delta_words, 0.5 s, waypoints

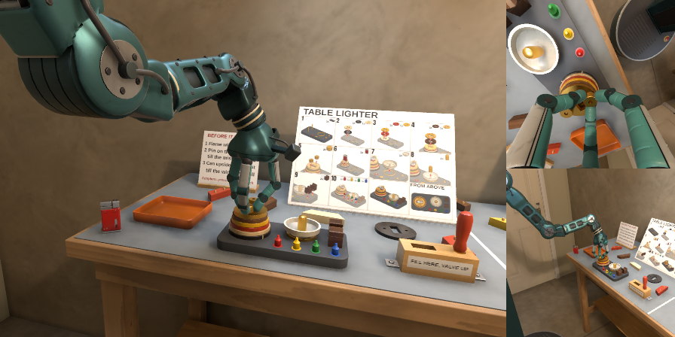R -1 211 574, -6 100 -2, -96 -7 -26, 17, tips 0 -17 152, 14 8 152, -15 9 151. Base. Camera 300, 1 24 97, 100 -4 0

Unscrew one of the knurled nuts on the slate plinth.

R up 1 ccw 25 close 15t500508497i490493495m510495495 B500500500
